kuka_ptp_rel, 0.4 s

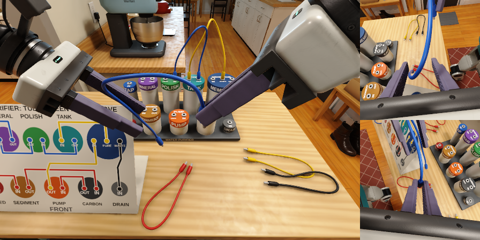R joints 115 47 -73 127 110 -76 28, 353 -45 338, 28 48 -83, 86 -51 -1, 13. L joints 106 62 -89 117 128 -61 -35, 401 88 283, 5 -72 -69, -100 -7 0, 57. Torso joints 374. Base. Head 0 43. Camera 153 0 509, 73 0 -68, 0 -100 0

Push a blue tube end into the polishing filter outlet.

R: GRIP(0.0)
